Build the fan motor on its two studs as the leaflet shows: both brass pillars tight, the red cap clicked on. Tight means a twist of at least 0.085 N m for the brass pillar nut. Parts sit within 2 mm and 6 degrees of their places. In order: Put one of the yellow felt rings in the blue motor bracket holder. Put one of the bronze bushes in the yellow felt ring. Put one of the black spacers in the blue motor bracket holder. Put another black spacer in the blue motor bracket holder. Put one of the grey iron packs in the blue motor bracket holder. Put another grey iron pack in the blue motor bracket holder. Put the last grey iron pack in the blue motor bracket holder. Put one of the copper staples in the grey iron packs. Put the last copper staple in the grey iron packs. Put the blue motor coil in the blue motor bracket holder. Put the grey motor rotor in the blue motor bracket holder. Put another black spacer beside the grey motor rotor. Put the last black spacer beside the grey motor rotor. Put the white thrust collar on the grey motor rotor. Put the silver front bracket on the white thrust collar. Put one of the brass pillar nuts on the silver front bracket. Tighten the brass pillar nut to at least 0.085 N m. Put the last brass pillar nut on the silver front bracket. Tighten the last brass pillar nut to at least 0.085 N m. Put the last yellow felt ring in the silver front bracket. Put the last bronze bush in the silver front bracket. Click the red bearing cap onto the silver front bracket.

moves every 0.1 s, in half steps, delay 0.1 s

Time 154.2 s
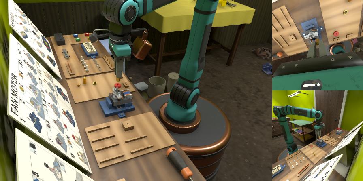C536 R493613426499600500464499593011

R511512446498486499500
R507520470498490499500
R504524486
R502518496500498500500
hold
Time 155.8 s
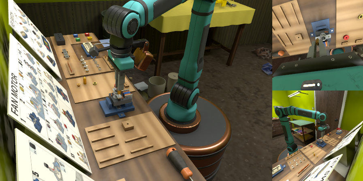C536 R494619416500600500455500590011

R501508503
R501506503500506500500
R502504501500544500500
R502502501500586500500
R501500503500616500500
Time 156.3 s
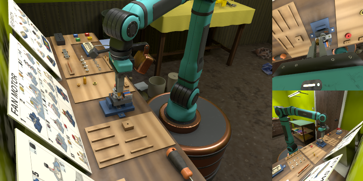C536 R494621416500600500470500595011

R500498502498624500500
R500498502500626500500
R500498502500626500500
R501498502498626501500
R499498503498626501500
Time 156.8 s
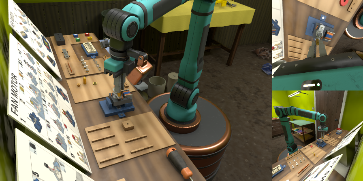C536 R494621416500600500563500578011

R500498503499626501500
R501498503500626500500
R501498503500628500500
R500498502500628500500
R500498502500626502500
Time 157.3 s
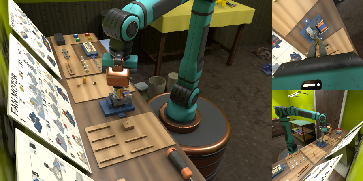C536 R495621416501600500599499488011

R500498502500626502500
R499498503501626502500
R500498503500626500500
R500498503500626500500
R501498503502628501500
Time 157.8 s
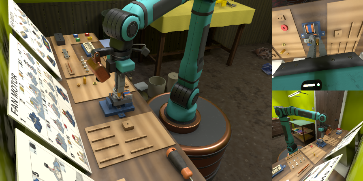C536 R495621416500600499544499410011

R499498502502628501500
R500498502502626500500
R500498502500626500500
R499498502500626500500
R499498503500626500500
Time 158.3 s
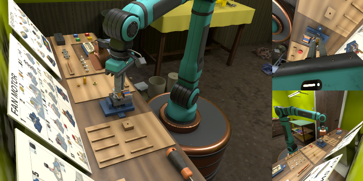C536 R495621416500600499447500415011

R500498503500626500500
R500498503500626500500
R501498503500620500500
R499498502500582500500
R500498504500540500500
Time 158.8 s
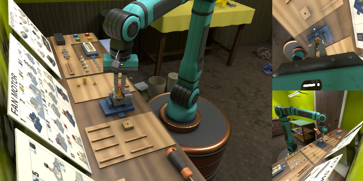C536 R495621416500600499400500496011

hold
hold
hold
R500498504500500500514
R500498502500500500506
hold
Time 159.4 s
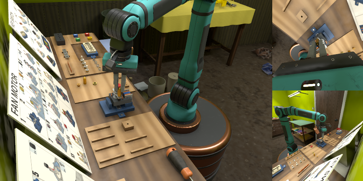C536 R494621416500600499400500506019

hold
R502498502500492500500
R502498502500454500500
R500498502500412500500
R500498502500384500500
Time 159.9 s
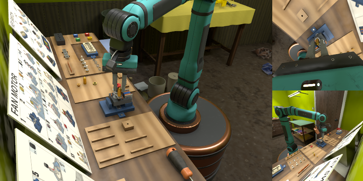C536 R494621416500600500400500497017

R502496502500376500500
R501496503500374500500
R501496503500372500500
R501498501500372500500
R501498502498374501500
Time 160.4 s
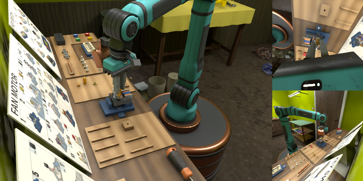C536 R494621417501600500445500417017

R501498502498374501500
R500498502498374500500
R502498502500374500500
R502498502500374500500
R501496503499374502500
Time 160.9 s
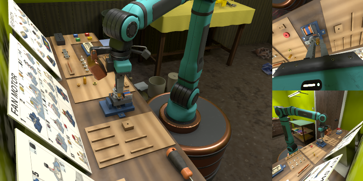C536 R494621416500600500541500409017

R500496503499372502500
R501496501500372500500
R501498502500374500500
R501498502500374500500
R500498502500374500500
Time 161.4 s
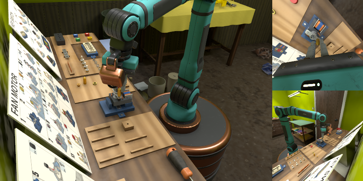C536 R494621416500600500599500486017

R502498502500374498500
R502498501501374498500
R501498503500374500500
R500498503500372500500
R501498502500372500500
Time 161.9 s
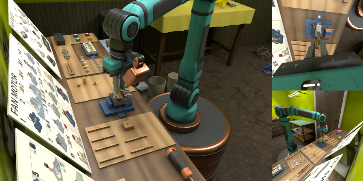C536 R494621416500600500565500576017

R501498502500374500500
R501496502500374500500
R500496502500382500500
R500496502500418500500
R502498501500460500500
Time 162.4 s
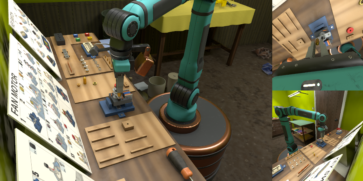C536 R494621417500600500471500596017

hold
hold
hold
R501498503500500500483
hold
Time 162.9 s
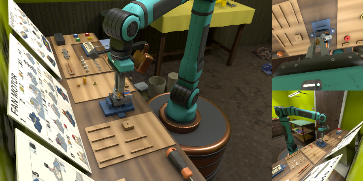C536 R494621416500600500455500589017

hold
hold
R501498503500524500500
R501498503500568500500
R501498503500604500500
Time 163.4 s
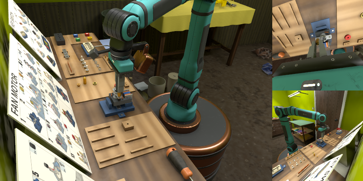C536 R495621416500600500463500593011

R499498502500622500500
R500498502500626500500
R500498502500626500500
R501498502500626500500
R499498503500626500500
